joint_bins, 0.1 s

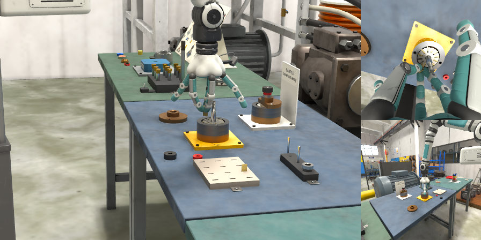R joints 2 54 111 0 14 131, 511 -13 100, 0 0 -100, -68 -73 0, 3, tips 0 -9 146, 102 -33 137, 6 7 147, -7 8 147, -102 -33 138. Torso joints 913. Base. Camera -222 -1446 542, 40 87 -29, 91 -41 2

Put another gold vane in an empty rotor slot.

128 129 128 128 127 128 0 128 128 128 128 128 128 128 128 128 128 128 128 128 128 128 128 128 128 128
